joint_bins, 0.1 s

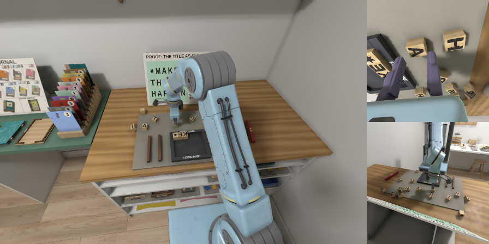R joints -16 39 0 92 -15 57 92, 592 152 60, 0 0 -100, 100 -2 0, 36. Torso joints 432. Camera 20 175 620, 68 -8 -72, -12 -99 0

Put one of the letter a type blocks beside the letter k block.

128 130 128 129 129 124 129 127 128
